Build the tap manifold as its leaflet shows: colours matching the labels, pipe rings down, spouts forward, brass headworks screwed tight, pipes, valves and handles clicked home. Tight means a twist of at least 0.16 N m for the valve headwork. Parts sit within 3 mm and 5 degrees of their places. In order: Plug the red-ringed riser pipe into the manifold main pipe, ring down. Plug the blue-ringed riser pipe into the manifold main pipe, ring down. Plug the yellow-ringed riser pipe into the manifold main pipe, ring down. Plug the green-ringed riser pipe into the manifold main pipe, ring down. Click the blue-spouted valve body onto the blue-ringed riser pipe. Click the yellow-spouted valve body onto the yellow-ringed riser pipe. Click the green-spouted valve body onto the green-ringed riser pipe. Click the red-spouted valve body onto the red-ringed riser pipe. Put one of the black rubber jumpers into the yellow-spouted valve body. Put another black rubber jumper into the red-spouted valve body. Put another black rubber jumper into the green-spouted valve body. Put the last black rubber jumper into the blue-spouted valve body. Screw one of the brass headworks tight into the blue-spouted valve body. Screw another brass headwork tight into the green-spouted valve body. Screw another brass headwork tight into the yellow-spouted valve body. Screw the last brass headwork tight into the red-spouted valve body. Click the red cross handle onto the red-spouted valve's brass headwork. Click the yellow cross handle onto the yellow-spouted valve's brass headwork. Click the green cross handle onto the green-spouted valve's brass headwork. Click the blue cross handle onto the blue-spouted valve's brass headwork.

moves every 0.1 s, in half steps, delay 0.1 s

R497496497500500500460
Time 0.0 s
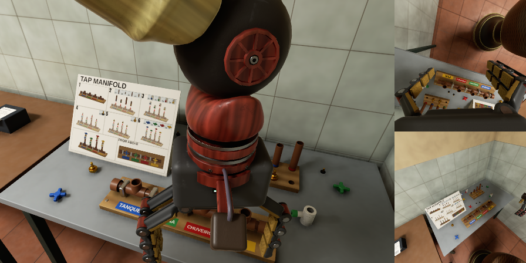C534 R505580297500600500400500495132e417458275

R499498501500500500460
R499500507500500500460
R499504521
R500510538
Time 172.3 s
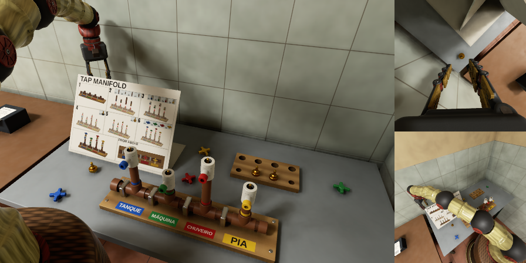C534 R395616503500600500411500454048e406521401

R500566497
R500572497500498500500
R500566497
R501552496
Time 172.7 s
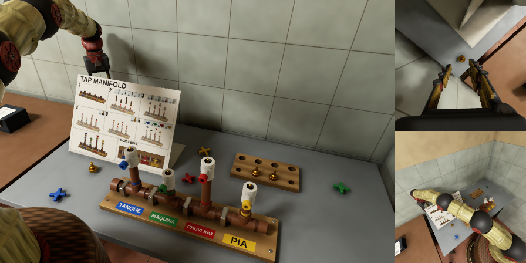C534 R395630503500600499412500453048e405529404

R503538494
R503520497
R503508497
R503500497
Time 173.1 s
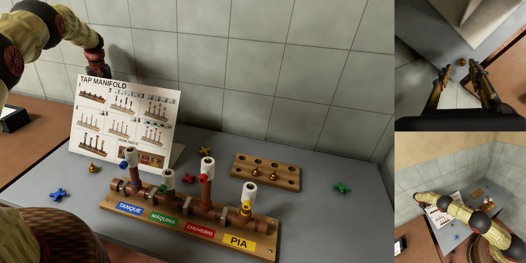C534 R395638503500600500412500453048e405532404

hold
hold
hold
R498502496
R494510495500500500493
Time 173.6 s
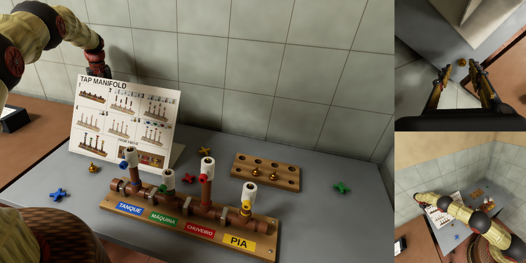C534 R395638503500600500412500453048e405533404

R494524495
R494536495501500501500
R497542497
R500538497
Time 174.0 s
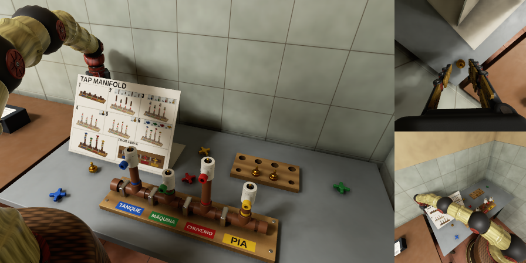C534 R394645503500600500412500453041e405537405

R503526497
R503514497
hold
R501500496
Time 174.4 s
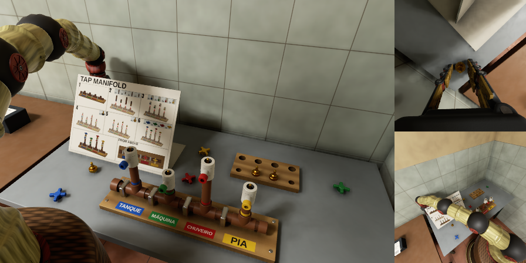C534 R394651503500600500412500453041e405540406

hold
R501496496500500500460
hold
hold
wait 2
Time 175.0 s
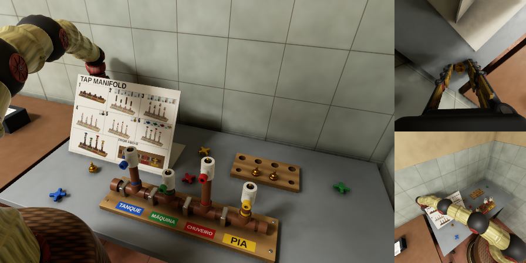C534 R394651503500600500412500453040e405540406

hold
hold
hold
hold
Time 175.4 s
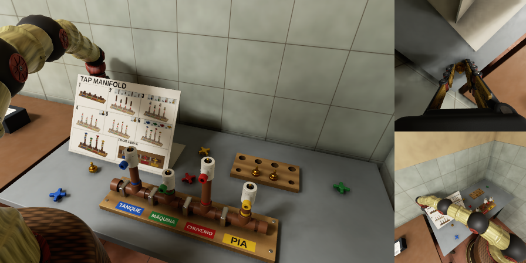C534 R394651503500600500412500453027e405540406

hold
hold
hold
R503492497
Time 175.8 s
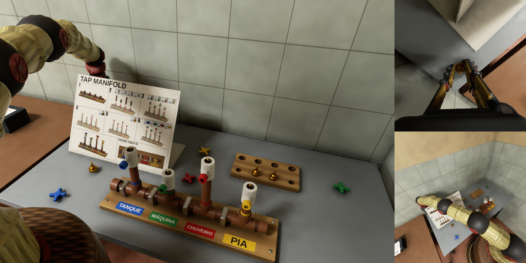C534 R394651503500600500412500453026e405540406

R503482497
R503464497
R503442494
R504418493
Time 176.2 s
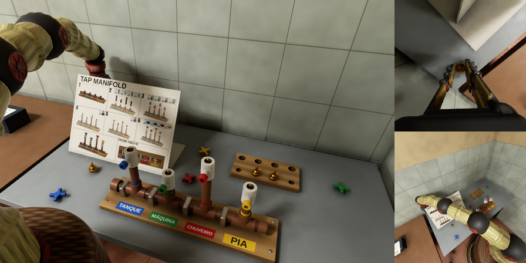C534 R394647503500600500412500453026e405535405

R505402488500498500500
R507390487500494500500
R508386483499492499500
R512386478499492499500
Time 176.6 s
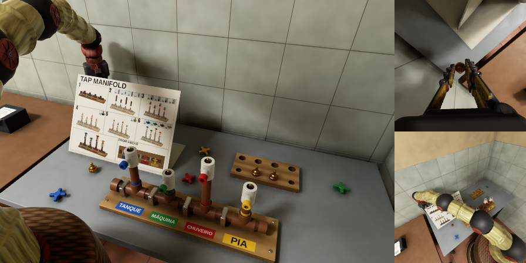C534 R394627501500600501413501451026e405520400

R514388472497492500500
R518390465499492501500
R520390461499492501500
R521392457500492500500
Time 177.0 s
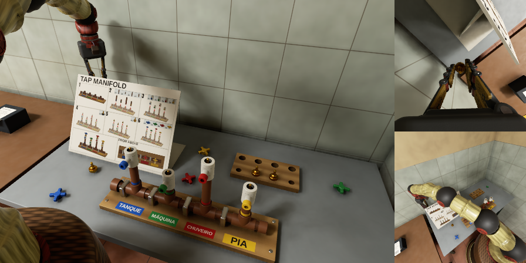C534 R397605495500600501416500446026e407503392

R522394455499492499500
R525400452497492500500
R526408451497492500500
R534432436497492500500
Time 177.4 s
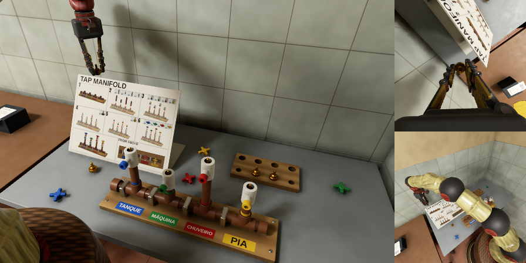C534 R401584486500600501419501441026e410488381

R540454420499492499500
R547476407497492500500
R551488400499492501500
R551500397497492500500
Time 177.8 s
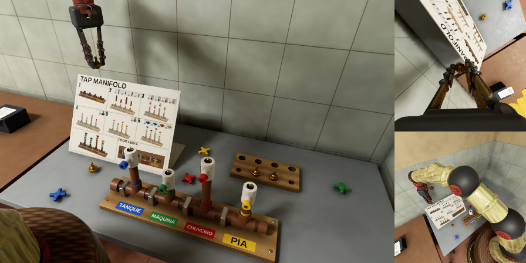C534 R409576470500600501423500437026e414475366

R551504397499492499500
R551506397499492499500
R551510397497492500500
R551512397497492500500
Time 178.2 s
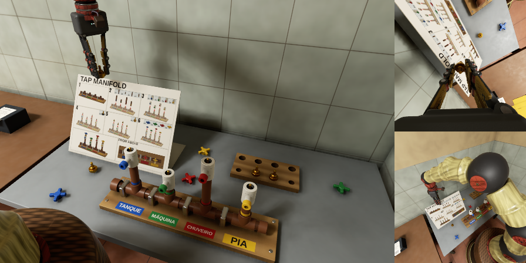C534 R420578449500600501427501432026e418466350

R551514397499492499500
R549514399499492499500
R549512399499492499500
R549514399497492500500
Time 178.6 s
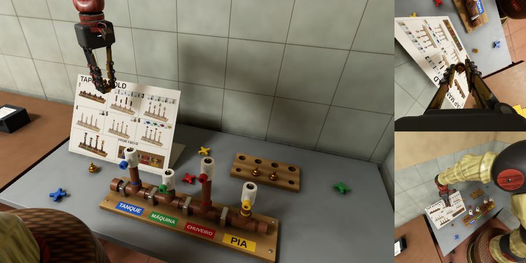C534 R430582428500600501431501428026e421460335

R549516399497492500500
R549516399499492499500
R549514399499492499500
R548516400499492499500
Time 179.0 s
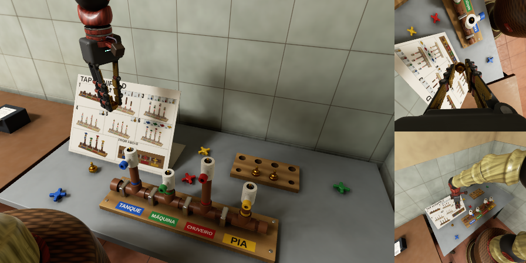C534 R440585408500600501435501424026e422457321

R547518407
R539520419499498499500
R531520434
R519522458
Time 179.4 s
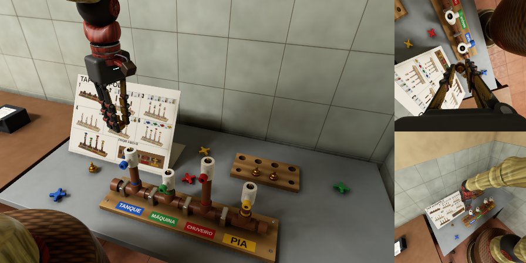C534 R449590390499600501437500422026e421456311

R510522480
R503518494
R501510499
hold
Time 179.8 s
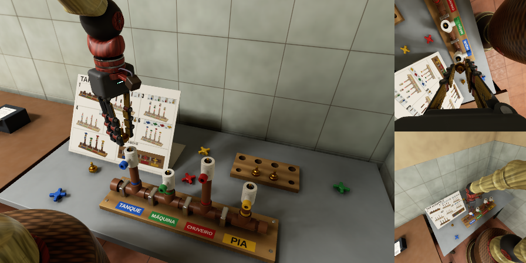C534 R451595386500600500437500422026e422457313

hold
hold
hold
hold
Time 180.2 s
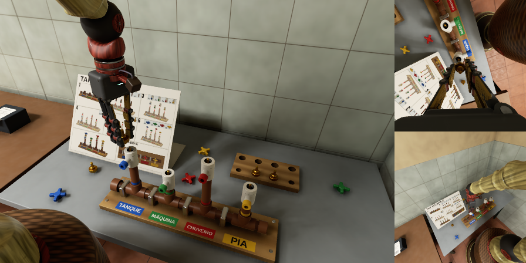C534 R451595386500600500437500422026e422457313

hold
R497498500
R496498502
hold
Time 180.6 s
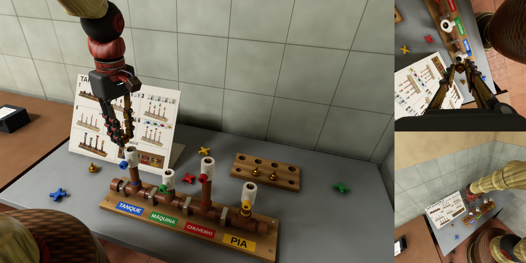C534 R450595386500600500437500422026e422457313

hold
hold
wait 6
R505498494
R510500493
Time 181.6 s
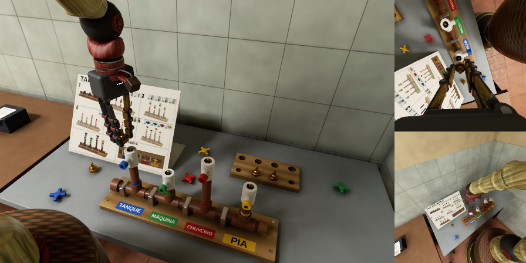C534 R450595386500600500437500422026e422457313

R511502494
R511502494
R511502494
R511502494
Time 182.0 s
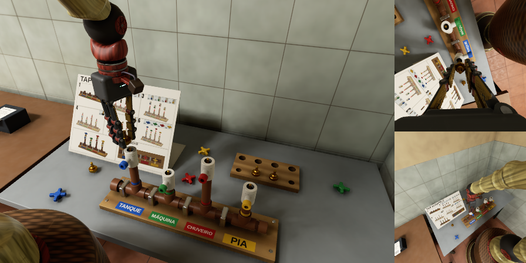C534 R453596385500600500437500422026e423457313

R508502494
R507504495
R504508496
R501510496
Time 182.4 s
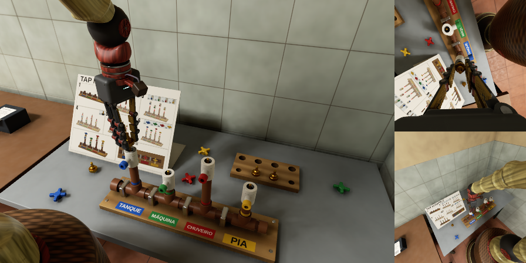C534 R454597385500600500437500422026e424457314

R500508497
R499508499
R499508499
R500506497
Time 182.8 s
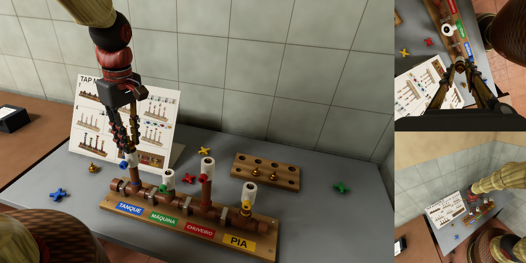C534 R454600385500600500437500422026e424458316

hold
hold
R499502499500524500500
R499502499500552500500
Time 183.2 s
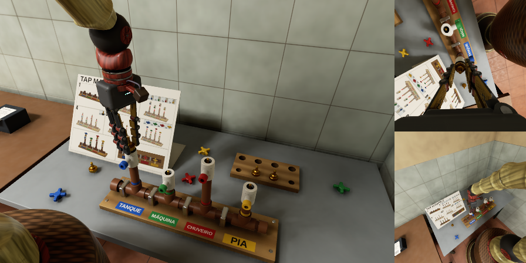C534 R454600385500600500436500423026e424458316

R499502499500584500500
R499502499500604500500
R499502499500614500500
R499502499501616499500
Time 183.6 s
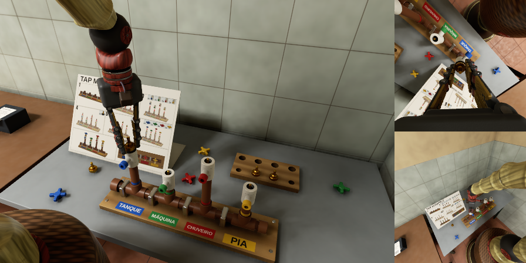C534 R454600385500600500404500474026e424458316

R499502499501616499500
R500502500500616500500
R500502500500618500500
R500502500500618500500
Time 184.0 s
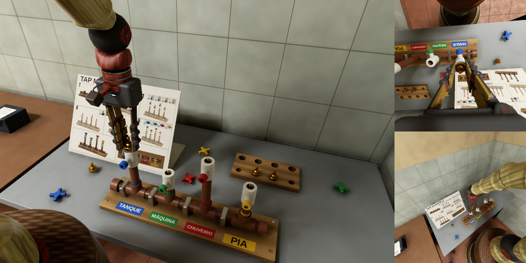C534 R454600385500600500415500553026e424458317

R500502500499616499500
R500502500499616499500
R500502500500616500500
R501502499500616500500
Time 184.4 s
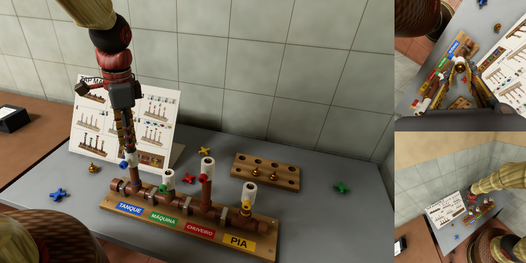C534 R454600385500600500481500598026e424458317

R503502500499616499500
R501500499499618499500
R501500499499618499500
R501500499500616500500
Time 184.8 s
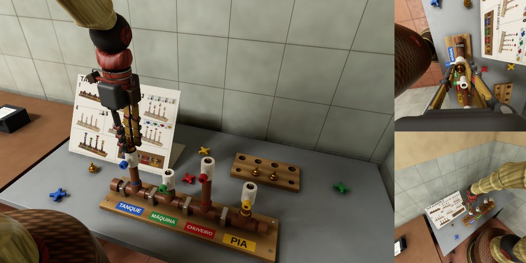C534 R454600385500600500559500580026e424458317

R503498497500616500500
R503498497500614500500
R501498499499596499500
R501498499499572499514
